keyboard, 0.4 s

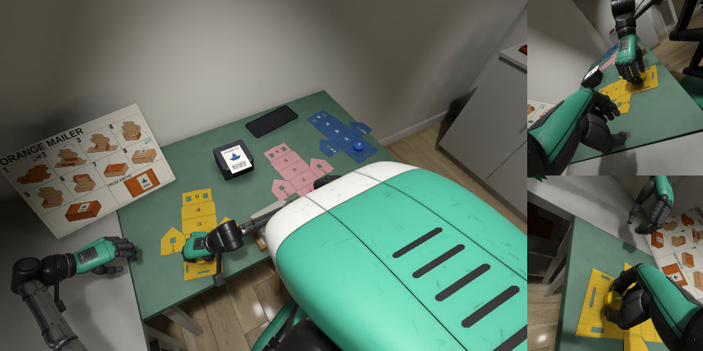R -206 840 308, -4 99 11, -100 -4 5, 28, tips 14 25 124, 21 67 125, 4 69 126, -13 62 122, -27 64 110. L -405 780 275, 21 96 17, -75 27 -60, 30, tips 15 -25 124, 21 -69 125, 4 -69 125, -12 -70 122, -28 -72 109. Base. Camera 861, -1 80 60, 100 2 0

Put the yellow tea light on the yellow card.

R> f3 x15 L> x1
